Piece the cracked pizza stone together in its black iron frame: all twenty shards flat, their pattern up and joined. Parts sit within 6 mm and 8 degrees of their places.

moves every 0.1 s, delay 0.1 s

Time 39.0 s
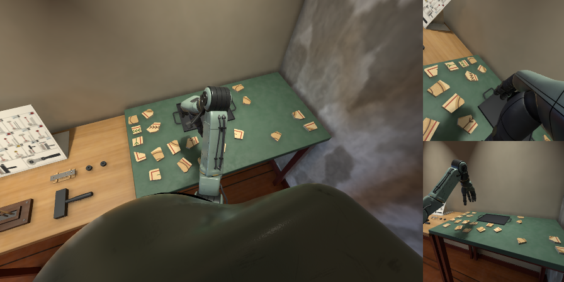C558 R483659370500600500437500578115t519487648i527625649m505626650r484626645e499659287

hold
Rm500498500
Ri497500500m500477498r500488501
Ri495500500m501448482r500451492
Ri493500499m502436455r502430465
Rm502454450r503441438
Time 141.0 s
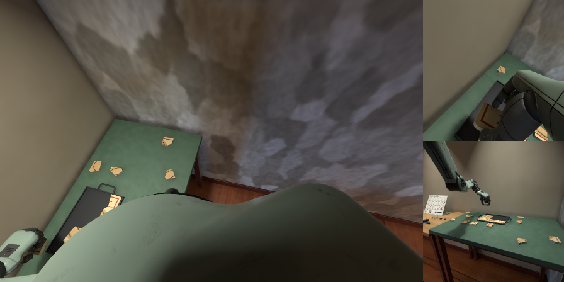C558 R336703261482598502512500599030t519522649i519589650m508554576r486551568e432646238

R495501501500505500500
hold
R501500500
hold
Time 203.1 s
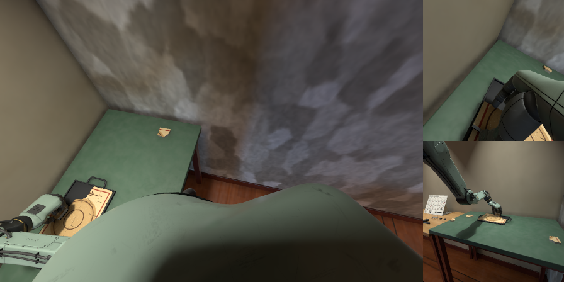C558 R341707293484599504525500597032t520521649i520590650m508554576r486551568e432646252

R503502501494500502500
R502504504490500503500
R501504504490500503500
R500502503493500502500
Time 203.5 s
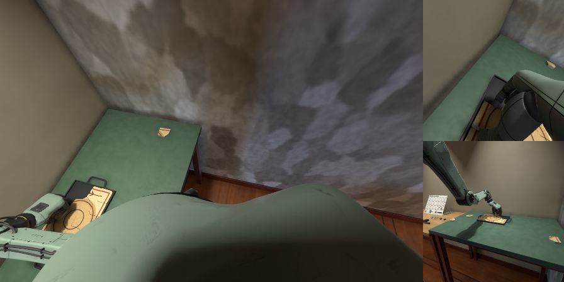C558 R342708293481598496525509596032t521521649i520590650m508554576r486552567e434648254

hold
R500500500499500500500
hold
hold
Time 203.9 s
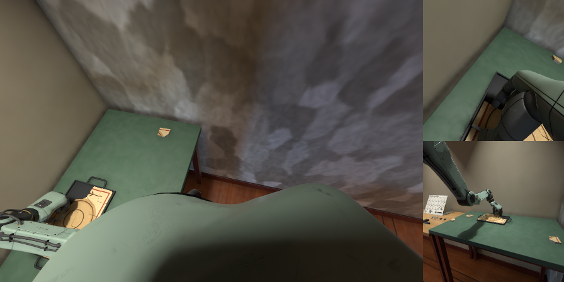C558 R342708293480597489525516596032t521521649i520590650m508554576r486552567e435648255

Rt500508499i501492499
R500499500t500503500i500497500
R500497500t500499500i500501500
R500495500
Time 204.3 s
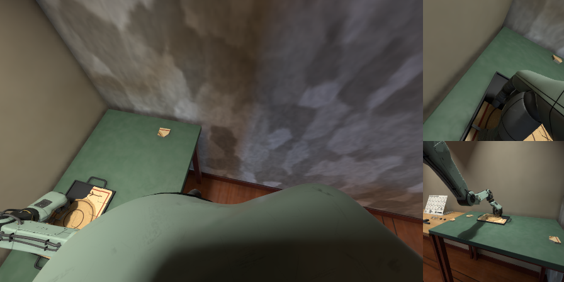C558 R342708293480597489525516596032t521521649i520590650m508554576r486552567e435648255

R500492500t500499500i500501500
R502488502t500499500i500501500m500500501r500500501
R508487509t499496500i500505500m500499506r500498506
R516489517501500499500t499493500i500508500m500500507
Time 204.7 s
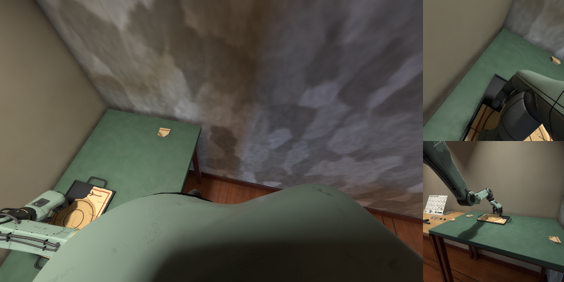C558 R342704293479597489525516596034t521519649i519592650m508554576r486552567e435648255

R525491527501500498500t499493500i500508500m500500507r500499506
R532492535501500498500m500500507r500499506
R537494540501500497500m500499506r500499506
R539495542501500497500
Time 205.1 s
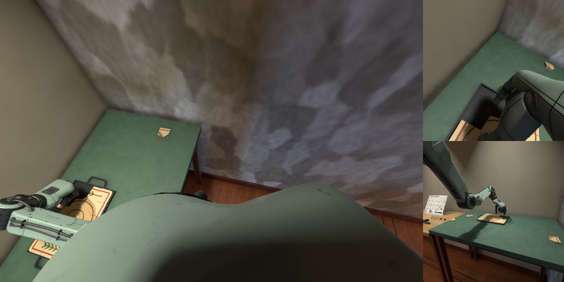C558 R352700305481598490525514596045t520512649i519600650m508553585r486550575e442652259

R540496543502500497500r500499502
R540497543502500497500m500500501
R540497543502501497500r500500501
R540497544502501497500
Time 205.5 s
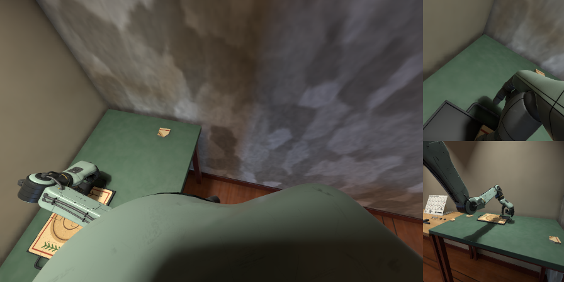C558 R370698324485599492525511596046t520511649i519601650m508552589r486548579e452657264

R540498544502500497500
R539499543502500497500
R540500543502501497500
R540500543502500497500
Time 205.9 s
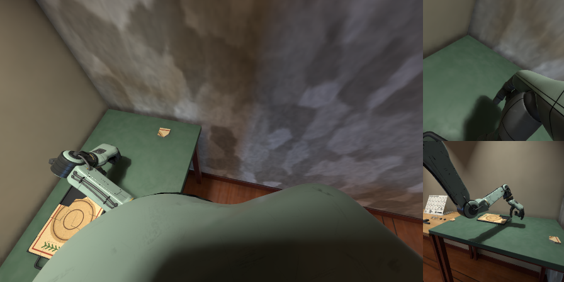C558 R388697344489599494526508596046t520511649i519601650m508552589r486549580e459659270

R540501543502500497500
R540501544
R540501544502501498500
R539502544502501497500
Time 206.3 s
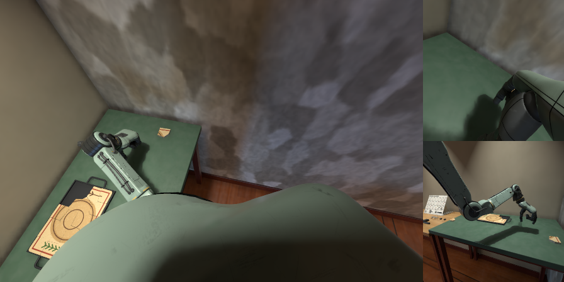C558 R406698364493600496526506596046t520511649i519601650m508552590r486549580e465659276

R539504544502500497500
R539505543503500497500
R536505539503501497500
R531506534
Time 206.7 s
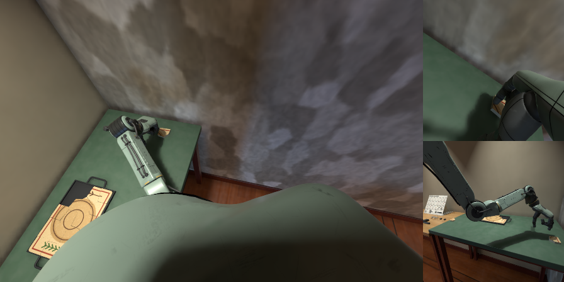C558 R424699384497600498527503596046t520511649i519601650m508552590r486549580e469657284

R523507526502500498500
R516507518
R507505508
R501502502
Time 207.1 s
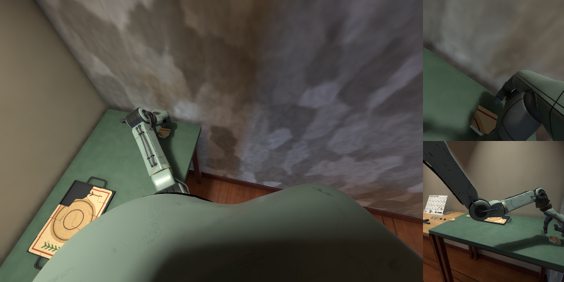C558 R436702396500600499527501596046t520511649i519601650m508552590r486549580e471655290

hold
hold
hold
R500511500t500502500i500498500
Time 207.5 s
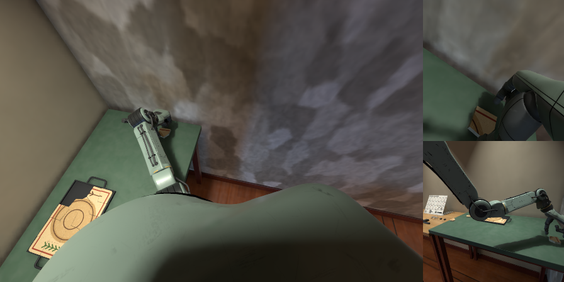C558 R436703397500600500527500596046t520511649i519601650m508552590r486549580e472655290

R500521500t500505500i500494500
R500519499t500509500i500491500
R500511500t500510500i500489500
R500505500t499510500i500489500
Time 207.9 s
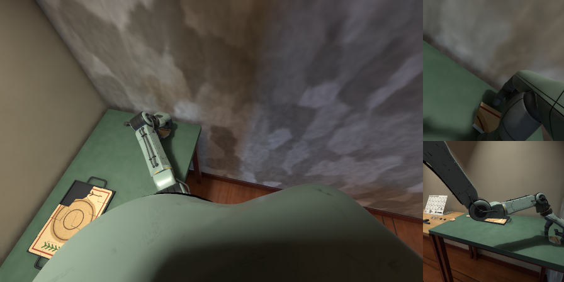C558 R436709396500600500527500596039t520516649i519595650m508552590r486549580e472655290

Rt499509500i500495500
Rt500501499i500497499
Rt501504499i501493499m500500498r500500498
Rt501507498i501488498m500499496r500500496
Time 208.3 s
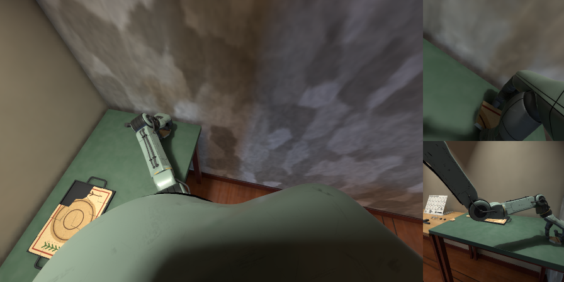C558 R436710397500600500527500596030t519522650i519590650m508552590r486549580e472655290

Rt501510498
Rt500512498i501489498m500500496r500500496
Rt501512498m500500496r500500497
R500498500m500500496r500500497
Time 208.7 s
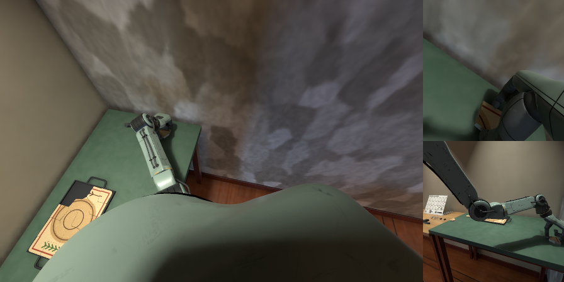C558 R436711396500600500527500596029t520521649i519588650m508552585r486549576e472655290

R500491500m500500496r500501497
R499485498500499500500
R491484491500496500500m500500496r500501497
R482486483499492500500
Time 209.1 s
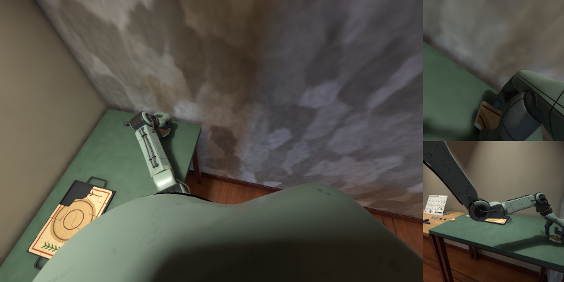C558 R436707396500600500527500596029t520521648i519588650m508552580r486549572e472655289

R473489474499488500500m500501497r500501497
R466491468499484500500
R460493462499481500500
R457493460499480500500t500511499m500501499r500501499
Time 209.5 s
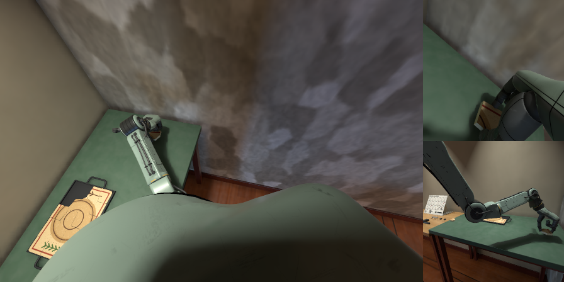C558 R425702385500600499509501600030t520521648i519588650m508553577r486551568e471658283

R456495458498480500500
R456496458498480501500
R456497458498480501500
R456497458498480500500
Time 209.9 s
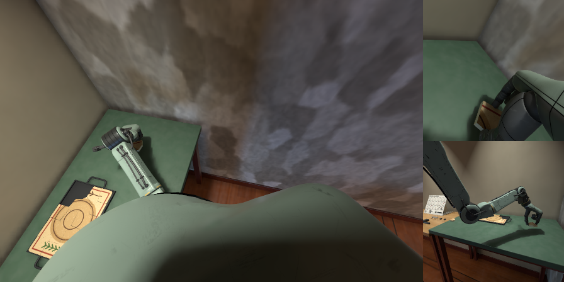C558 R405699367501600498478502598030t520521649i519588650m508554576r486551568e470660275

R456498458498480500500
R456498458498479500500
R456499458499479500500
R456500459499480501500
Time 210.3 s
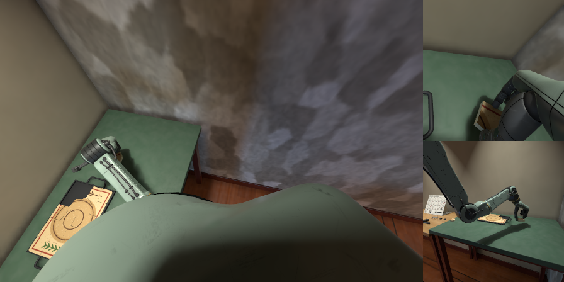C558 R386698347503600497449504586030t520521649i519588650m508554576r486552568e467661270

R456501458498480500500
R455501458498480500500
R455502458498480500500
R456504459499480500500
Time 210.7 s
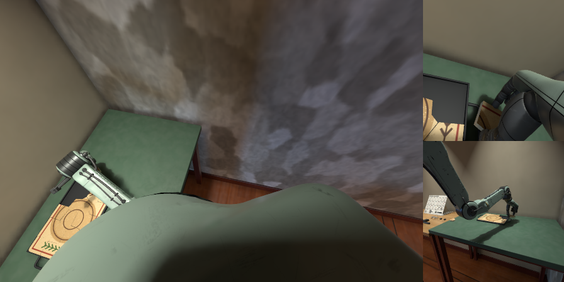C558 R366699328504600497425505566030t520521649i519588650m508554576r486552568e460659268

R459504462499481501500
R465505466499484500500
R473507475499488500500
R481507483499492501500
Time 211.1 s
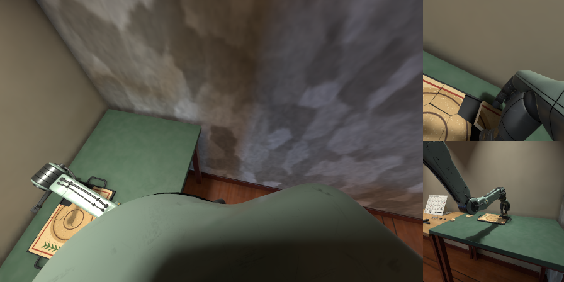C558 R349701311507600498410507542030t520521649i519588650m508554576r486552568e451655267

R491505492499496501500
hold
hold
hold
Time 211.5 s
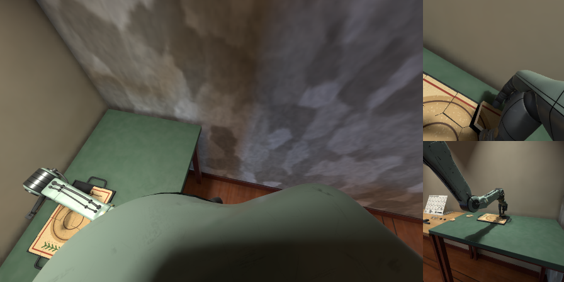C558 R344703306507600497407507535030t520521649i519588650m508554576r486552568e448654267

hold
R500505500
R500509499
R500509499
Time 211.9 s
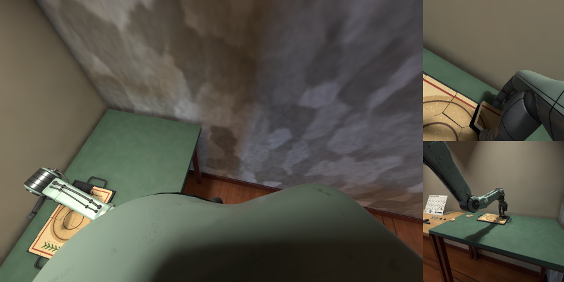C558 R344704307506600497407507535030t520521649i519588650m508554576r486552568e448654267

R500506500
R500503499
R500502498
R500500498
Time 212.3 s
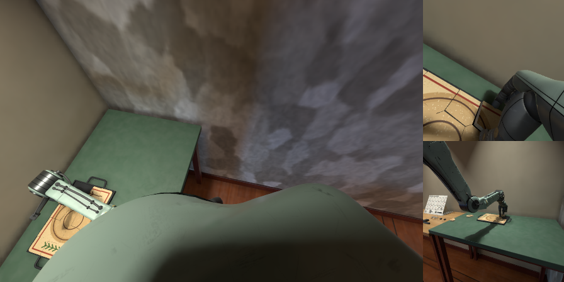C558 R344707306506600497407507535030t520521649i519588650m508554576r486552568e448654267

R500500498
hold
hold
hold
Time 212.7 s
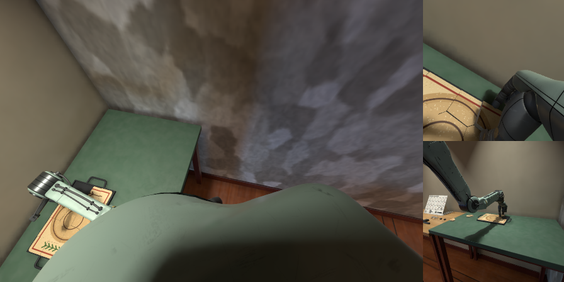C558 R344707305506600497407507535030t519521649i519588650m508554576r486552568e448654266

R500499500t501506499i501494499
Rt500501500i500499500
R500497500t500499500i500501500
R500495500
R500491500t500499500i500501500
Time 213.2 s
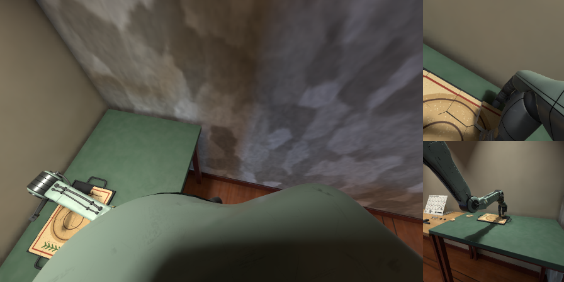C558 R344707305506600497407507535033t519520649i519590650m508554576r486552568e448654266

R500487498t500499500i500501500
R501487489500498500500t500496500i500506500m500499505r500498504
R501488478500495500500t500493500i500509500m500498508r500497507
R501490465501493501500t500492500i500510500m500498509r500497508
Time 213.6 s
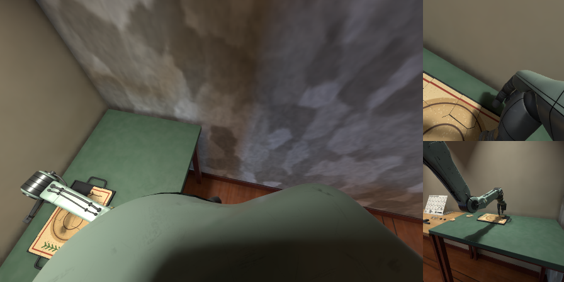C558 R344701302506600497406507533036t519518649i519593650m508553578r486550570e449655265

R502492455501491501500m500500507r500499507
R503493448500490500500m500501506r500500505
R502494444499489501500
R502497443499489501500r500500502
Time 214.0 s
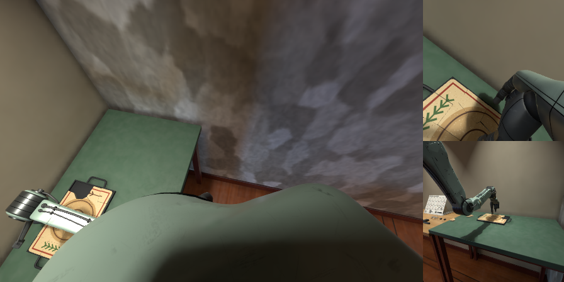C558 R345697281505600499402505519047t519511649i519601650m508552588r486548578e453658259

R502498443500489501500
R502499443500488501500
R502500442499488501500
R502501442499489501500t500501500
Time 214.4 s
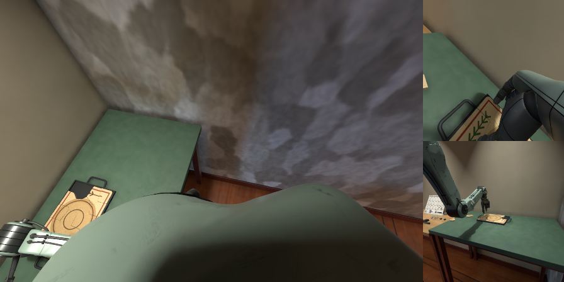C558 R346697256503600501400503502047t519511649i519601650m508553589r486548580e457660251

R502503443499489501500
R502504443499489501500
R502505444499489501500
R502506449499490501500
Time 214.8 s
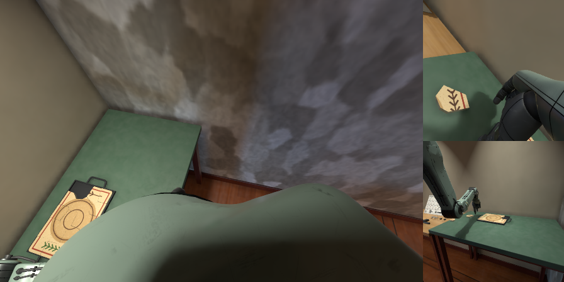C558 R347698230501600501401501485046t519511649i519601650m508553589r486548580e458661244

R502507455499491501500
R501509466499493501500
R501509478499495500500
R501506490
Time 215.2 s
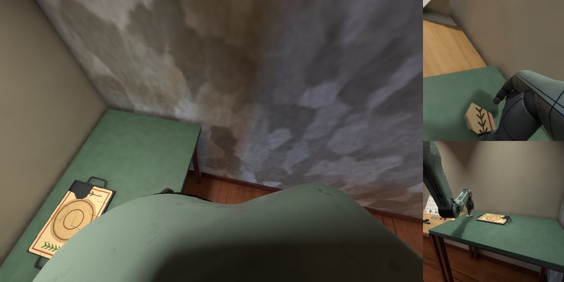C558 R347702212500600501404500472046t519511649i519601650m508553589r486548580e458661240

R500502498
hold
hold
R500500500
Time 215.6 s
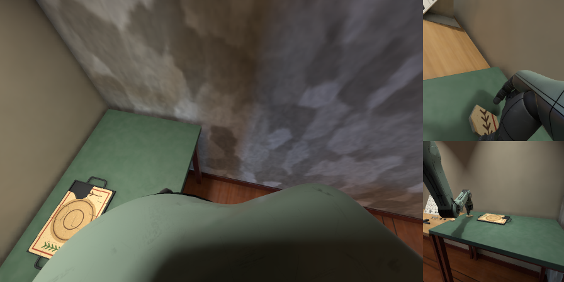C558 R348703210501600500404501471046t519511649i519601650m508553589r486548580e458661239

hold
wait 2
R500511500t500503500i500497500
R500520500t500507500i500494500
R500518500t500510500i500490500
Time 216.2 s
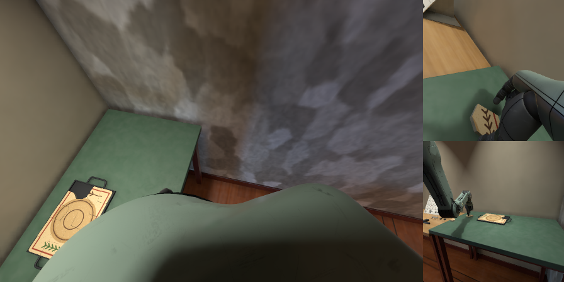C558 R348706210501600500404501471044t519513649i519600650m508553589r486548580e458661239

R500511500t500511500i500489500
R500505500t500510500i500489500
Rt501501500i501498500
Rt501504499i501495499m500500498r500500497
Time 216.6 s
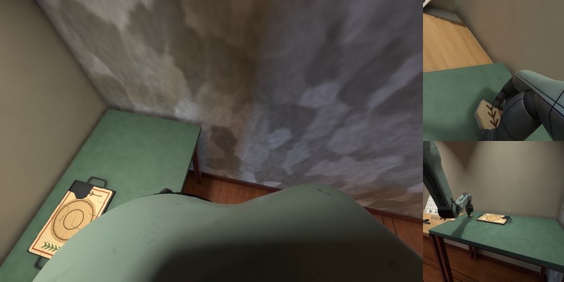C558 R347710210501600500404501471030t519522649i519590650m508553589r486548580e459661239

R500501500t501508498i502491498m500500496r500500496
hold
Rt500511499i501490499m500500496r500500496
Rm500500496
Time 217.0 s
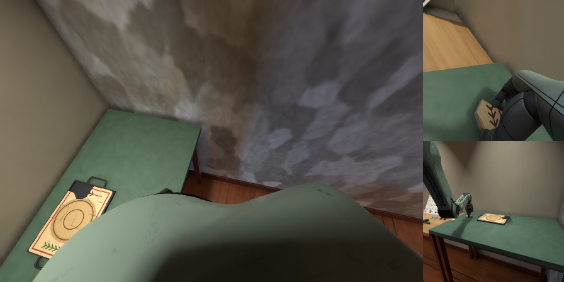C558 R348711210501600500404501471030t520522648i520589650m508553585r486548576e459661239

Rm500500496r500500497
R500499500m500500496r500501497
R500492500
R500484502i501489498m500500496r500501497
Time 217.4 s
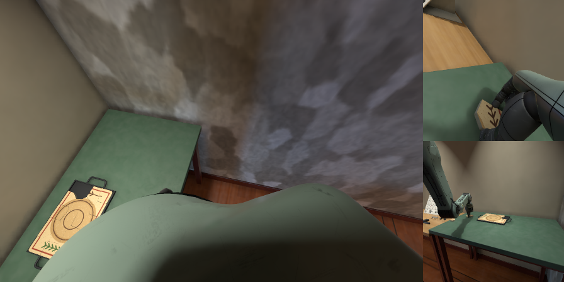C558 R348710210501600500404501471029t519522649i520589650m508553580r486549572e459661239

R501483512500504501500
R503485525500508500500t501510498m500501497r500501497
R504488539500513500500
R505490550500517500500
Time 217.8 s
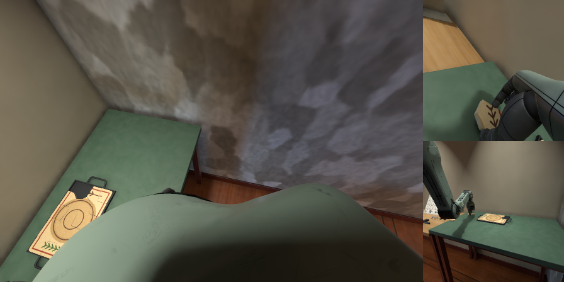C558 R348703218500600500402500480030t519522649i519589650m508553576r486550568e460662240

R506492556500519499500i501490499r500502499
R506493560500521499500
R506495562501522500500
R506496563501522500500
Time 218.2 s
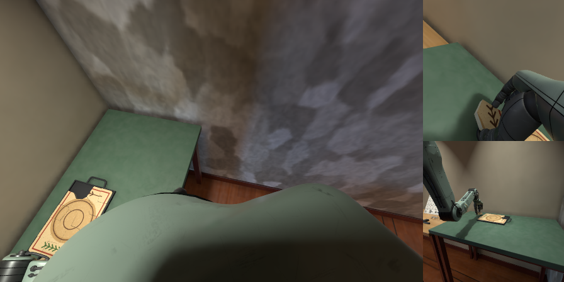C558 R351700243500600499401500511030t520522648i519589650m508554576r486552567e464663245

R506497563501522500500
R506499563501521499500
R506500563501522499500
R506500563501522500500
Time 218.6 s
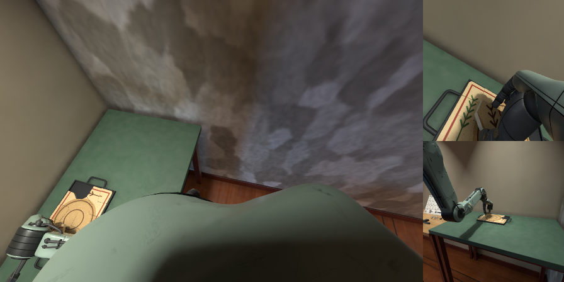C558 R353699272500600499409501543030t520522648i519589650m508554576r486552567e465663250

R506502563501522500500
R506504562501522499500
R505505557501520499500
R505506551501517500500
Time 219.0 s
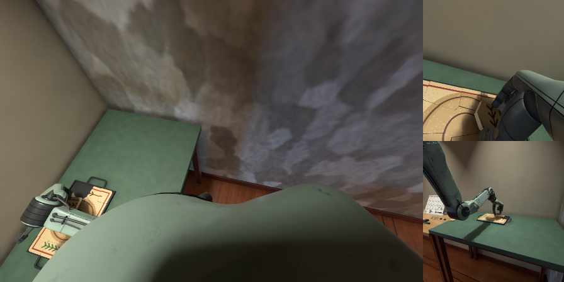C558 R356700299500600498429501570030t520522648i519589650m508554576r486552567e461662256

R504508539501513500500
R503508525501509500500
R501505512
R500502503
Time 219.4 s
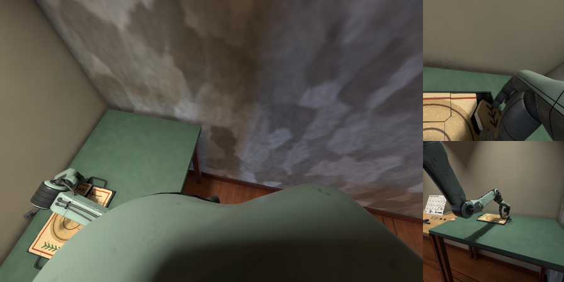C558 R357703314500600498442502581030t520522648i519589650m508554576r486552567e457660261

R499500500501501500500
hold
R500500500501500500500
hold
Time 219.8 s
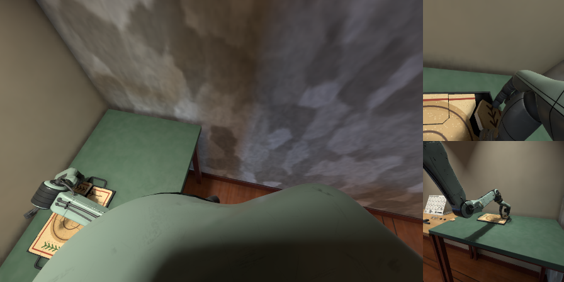C558 R357704315500600499443501582030t520522648i519589650m508554576r486552567e457659261

hold
hold
R500503500500499500500
R500506500
R501506500
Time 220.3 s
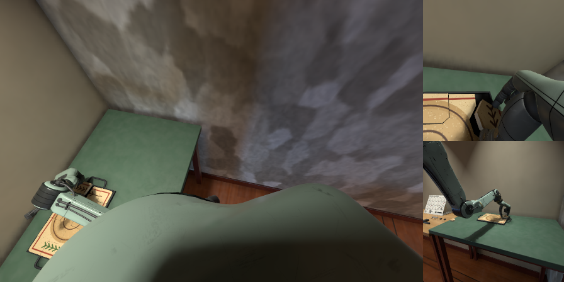C558 R357704315500600500442500581030t520522648i519589650m508554576r486552567e457660261

R501505500
R500503498
R500501497
R501500497
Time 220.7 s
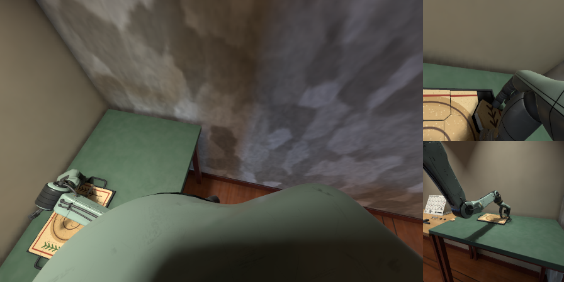C558 R357707314500600500442500581030t520522648i519589650m508554576r486552567e458660260

R501500497499500499500
R499502499495500496500
R497504502491500494500
R498504503491500494500
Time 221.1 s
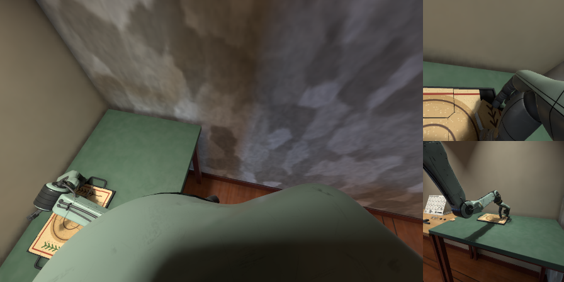C558 R357707313503600496442505581030t520522648i519589650m508554576r486552567e456659261

R498502502494500496500
hold
hold
R501499500500500500500
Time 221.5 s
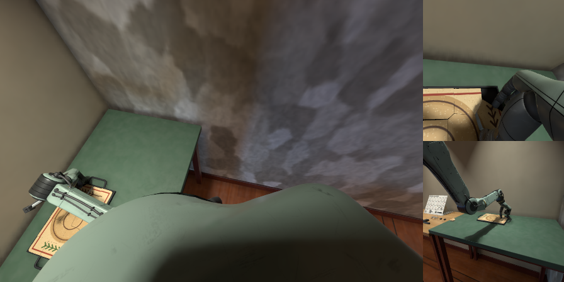C558 R357708313509599487443516580030t520522648i519589650m508554576r486552567e451656265

hold
Rt500507499i502492498
Rt500502500i501497500
R500499500t500499500i500501500
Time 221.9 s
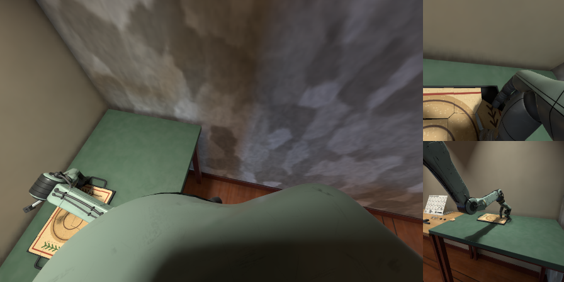C558 R357708313509599487442516580030t520522648i519589650m508554576r486552567e451656265

R500498500
R500495500t500499500i499501500
R500491500t500498500i500503500m500499502r500499502
R500488498500499500500t500495500i500506500m500499507r500498506
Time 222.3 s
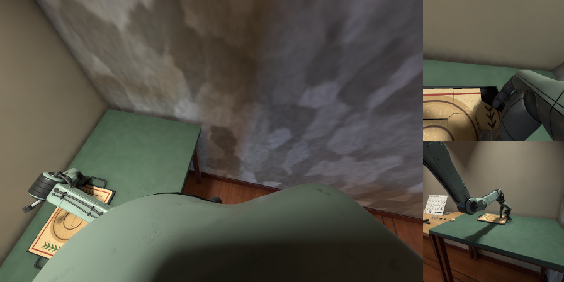C558 R357707314509599487443516580032t519521648i519590650m508554576r486552567e451656265

R502488488500494500500t500492500i500508500m500498509
R504489476500488501500t500494500m500499509r500499506
R506491464500483502500m500500506r500499506
R508492454499479502500m500501504r500499506
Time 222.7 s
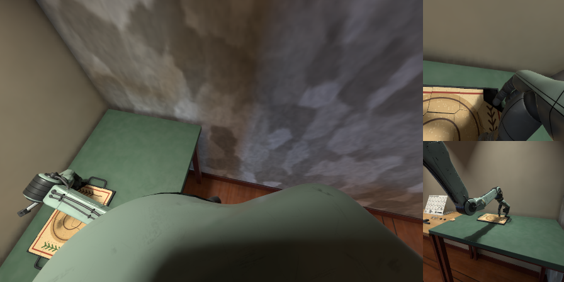C558 R358702308509599488435515574042t519514648i519598650m508552585r486550573e454658263

R509494447499475502500r500499504
R509495444499473502500
R509496443498472502500
R509497442497472502500
